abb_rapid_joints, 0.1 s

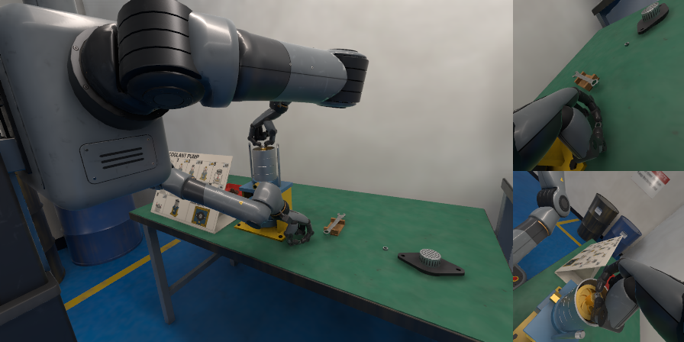R joints 74 42 -59 88 107 -70 -44, 577 14 307, 0 -1 -100, -16 99 -1, 0, tips 17 35 107, 25 59 108, 6 43 74, -13 40 65. L joints 39 4 -76 66 3 -54 69, 523 -147 -1, 1 1 -100, -94 34 -1, 1, tips 17 -33 107, 25 -57 109, 6 -45 63, -14 -42 57. Torso joints 680. Base. Camera -94 -499 456, 74 61 -27, 62 -78 -8
T_ROB_R: MoveAbsJ [73.6,41.7,-59.4,87.5,106.9,-70.3,-43.7], vmax, fine, tool0;
T_ROB_R: g_MoveTo 0.0;
T_ROB_R: Set_thumb [17.3,34.5,107.2];
T_ROB_R: Set_index [25.0,58.6,107.9];
T_ROB_R: Set_middle [5.6,43.5,73.8];
T_ROB_R: Set_ring [-13.1,40.1,65.5];
T_ROB_L: MoveAbsJ [38.7,4.1,-75.7,66.1,3.0,-54.4,68.9], vmax, fine, tool0;
T_ROB_L: g_MoveTo 1.3;
T_ROB_L: Set_thumb [17.2,-32.9,106.9];
T_ROB_L: Set_index [24.8,-56.7,108.6];
T_ROB_L: Set_middle [5.6,-44.7,63.5];
T_ROB_L: Set_ring [-13.5,-42.3,56.7];
Set_torso [680.0];
Set_base [0.0,0.0,0.0];

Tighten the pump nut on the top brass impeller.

T_ROB_R: MoveAbsJ [73.0,44.2,-60.6,92.0,103.0,-65.4,-34.1], vmax, fine, tool0;
T_ROB_R: Set_thumb [18.1,37.0,105.6];
T_ROB_R: Set_index [25.2,57.7,107.5];
T_ROB_R: Set_middle [5.6,43.5,70.8];
T_ROB_R: Set_ring [-13.1,40.1,62.5];
T_ROB_L: MoveAbsJ [38.7,4.0,-75.8,65.8,3.0,-54.3,68.9], vmax, fine, tool0;
T_ROB_L: g_MoveTo 0.0;
T_ROB_L: Set_thumb [18.6,-39.5,104.7];
T_ROB_L: Set_index [24.9,-50.0,105.1];
T_ROB_L: Set_middle [5.6,-44.7,63.4];
T_ROB_L: Set_ring [-13.3,-41.6,57.0];
